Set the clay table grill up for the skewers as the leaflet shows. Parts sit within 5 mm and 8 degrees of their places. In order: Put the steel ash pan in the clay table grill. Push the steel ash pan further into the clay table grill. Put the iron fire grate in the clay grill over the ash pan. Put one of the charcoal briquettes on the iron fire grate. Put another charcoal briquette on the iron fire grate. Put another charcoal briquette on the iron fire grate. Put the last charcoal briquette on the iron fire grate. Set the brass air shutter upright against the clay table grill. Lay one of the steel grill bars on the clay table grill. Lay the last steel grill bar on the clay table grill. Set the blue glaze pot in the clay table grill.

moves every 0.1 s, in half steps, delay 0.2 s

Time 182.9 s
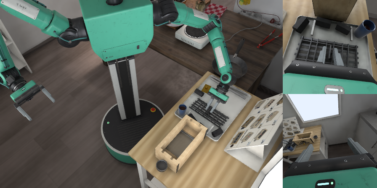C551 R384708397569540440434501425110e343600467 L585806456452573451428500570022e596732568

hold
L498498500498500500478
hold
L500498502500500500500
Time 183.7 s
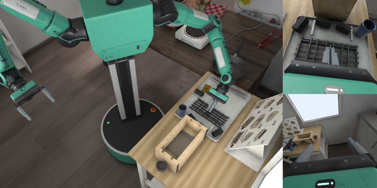C551 R384708397569540440434501425110e343600467 L585806456452572451428500570004e595732568

L482434510500520498500
L468422513500530498500
L456416509498536498500
L446416497498540498500
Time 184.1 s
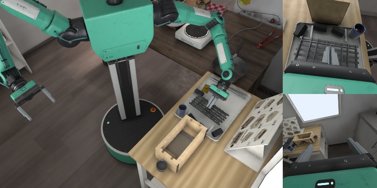C551 R384708397569540440434501425110e343600467 L582794457447573457437500578004e601724568

L440424485500540500500
L435432473500540500500
L433442463498540498500
L433450455498540498500
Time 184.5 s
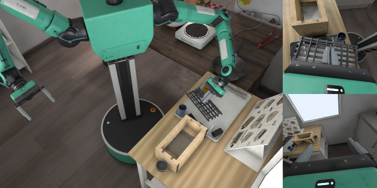C551 R384708397569540440434501425110e343600467 L569779455438574474462500593004e607719560

L435458447498540498500
L437468443500538498500
L439476439500538498500
L441480435498538500500
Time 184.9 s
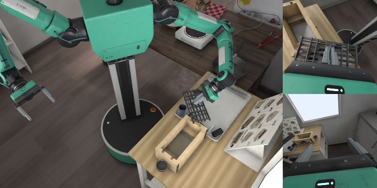C551 R384708397569540440434501425110e343600467 L556771444435575494491501600004e606730540

L443484431498538500500
L447492431498538498500
L449496427498540498500
L454500425498538498500
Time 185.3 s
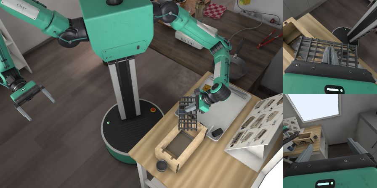C551 R384708397569540440434501425110e343600467 L543769430436576512519501598004e600740513

L462504423498538498500e463488371
L472510425498538498500e472466377
L487516426498538498500e474452381
L501518436500536498500e476448396
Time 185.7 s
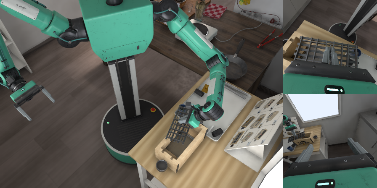C551 R383708397569540440434501425110e343600467 L535771414443577530547501588004e591739487

L515514452500530498500e480450416
L517508472498520498500e489464448
L512502492498510498500
hold
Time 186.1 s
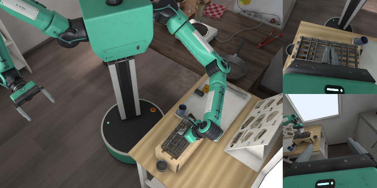C551 R383708396569540440434501425110e343600467 L536775402452577542566500575004e587729470

hold
hold
L500496500
hold
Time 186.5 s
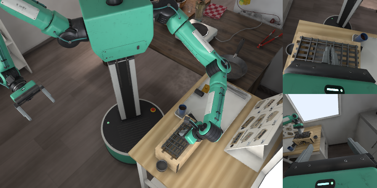C551 R383708397569540440434501425110e343600467 L537776403453578542567500575004e587729469

L500504502
L502512506502500500500
L502516506
L500512504
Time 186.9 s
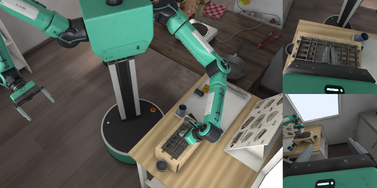C551 R383708397569540440434501425110e343600467 L537777403453578543567499575004e586729469

L498510504
L498512504
L500518504502500502500
L502526502504500506500
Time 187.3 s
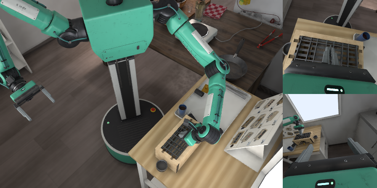C551 R383708397569540440434501425110e343600467 L536781403454577543567499575004e586731469

L502536502506500508500
L504542500506500508500
L504540500504500506500
L504532500502500504500
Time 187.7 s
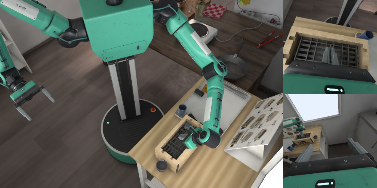C551 R383708397569540440434501425110e343600467 L536789403450573546567499574004e582733468

L502522502502500502500
L500512504
hold
hold
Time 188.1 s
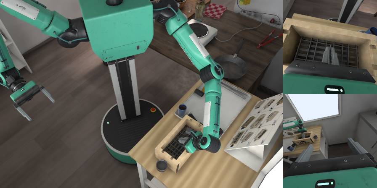C551 R383708397569540440434501425110e343600467 L537795403449572547567499574004e579735467

L502496502
hold
L500500502500500500540
L500500502500500500540
L500500504500500500540
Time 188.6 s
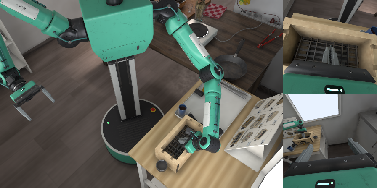C551 R383708397569540440434501425110e343600467 L537795403449572547567499574004e579735467

L502498504500500500531
hold
hold
L500496502
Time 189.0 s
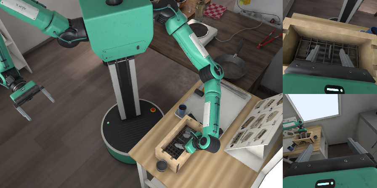C551 R383708397569540440434501425110e343600467 L537795403449572547567499574066e579735467

L500480502
L500462502
L500438502
L502422506500498500500e526474503
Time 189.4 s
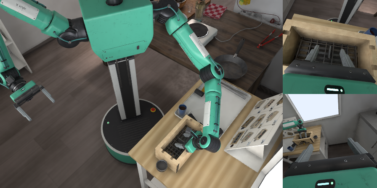C551 R383708397569540440434501425110e343600467 L537791403449572547567499574066e580734467

L508420520500488500500e543478527
L515428538500476500500e555488555
L521440554500468502500
L527450563500464502500
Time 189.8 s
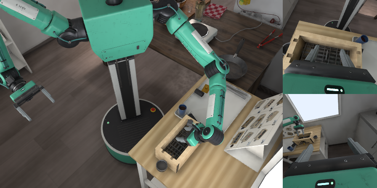C551 R383708396569540440434501425110e343600467 L538776406445572542560499580066e589730474

L531462569502462502500
L533470571502462502500
L533482573500462502500
L534494575500462500500
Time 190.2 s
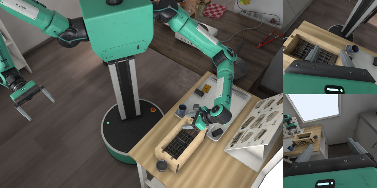C551 R384708397569540440434501425110e343600467 L544768419436572526537499593066e602729495

L533508573500462500500
L531520571500462500500
L529536563500464502500
L527552555500464502500
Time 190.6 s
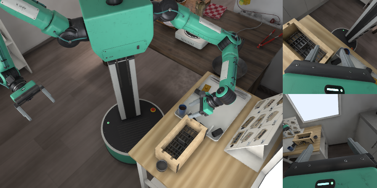C551 R384708397569540440434501425110e343600467 L552769434432573507510499600066e611723520

L523566544500462500500
L517572532500462500500
L512574522500462500500
L510574512500464500500
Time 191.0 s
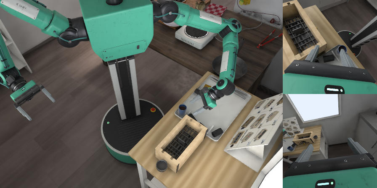C551 R384708397569540440434501425110e343600467 L557782443432572488482499598066e614717537

L506562506500468498500
L504546502500472498500
L502524500500484500500
hold
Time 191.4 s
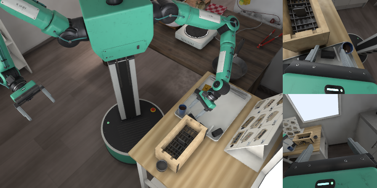C551 R384708397569540440434501425110e343600467 L558795445437573473460499591066e612718543

hold
hold
L496522502e498510492
L496544500
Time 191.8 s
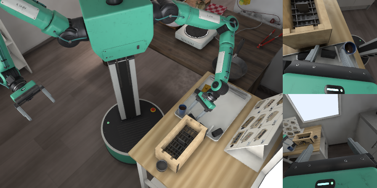C551 R384708397569540440434501425110e343600467 L558796445437572471458499591066e612719543

L496546500
L500534502
L498524502
L498516502
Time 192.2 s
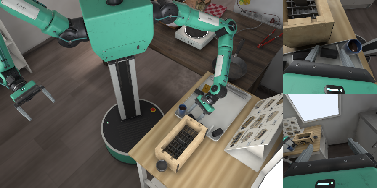C551 R384708397569540440434501425110e343600467 L558805444437572472458499591066e610724541

L500510502
L500508502
hold
hold
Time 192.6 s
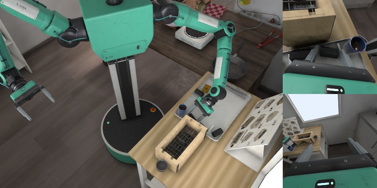C551 R384708397569540440434501425110e343600467 L558808444437572471458499591066e609725541

hold
L500498502500498500460
L500498502500498500460
L500498502500500500460
